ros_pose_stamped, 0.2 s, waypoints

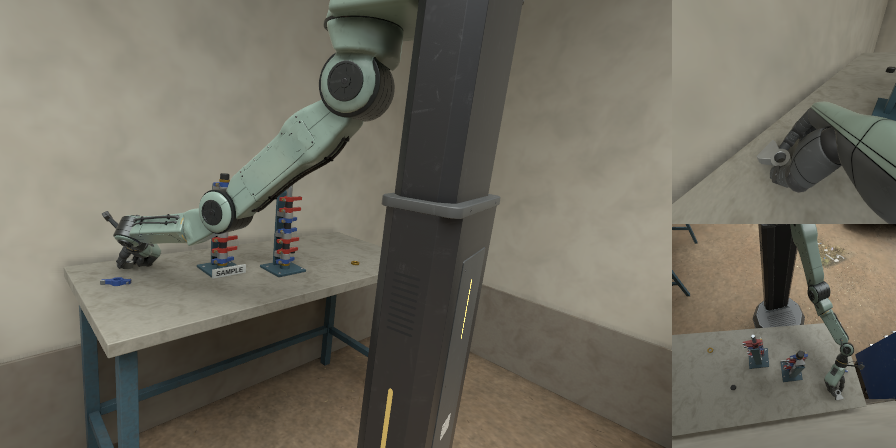R 880 27 760, 66 14 -74, 20 -98 0, 15, tips 19 32 149, 21 79 151, 8 53 89, -13 48 79. Base. Camera -320 626 1205, 54 -81 -21, -82 -57 9
pose: {position: {x: 0.8803, y: 0.0269, z: 0.7600}, orientation: {x: -0.928, y: -0.095, z: -0.357, w: 0.038}}
gripper: {position: 0.0152}
thumb: {thumb_x: 0.0194, thumb_y: 0.0318, thumb_z: 0.1489}
index: {index_x: 0.0206, index_y: 0.0793, index_z: 0.1505}
middle: {middle_x: 0.0083, middle_y: 0.0528, middle_z: 0.0889}
ring: {ring_x: -0.0131, ring_y: 0.0483, ring_z: 0.0791}
base: {forward: 0.0000, left: 0.0000, turn_left: 0.000}

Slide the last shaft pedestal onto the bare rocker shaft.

pose: {position: {x: 0.8804, y: 0.0269, z: 0.7619}, orientation: {x: -0.928, y: -0.095, z: -0.358, w: 0.038}}
gripper: {position: 0.0002}
thumb: {thumb_x: 0.0224, thumb_y: 0.0598, thumb_z: 0.1399}
index: {index_x: 0.0246, index_y: 0.0523, index_z: 0.1405}
middle: {middle_x: 0.0083, middle_y: 0.0517, middle_z: 0.0855}
ring: {ring_x: -0.0131, ring_y: 0.0481, ring_z: 0.0757}
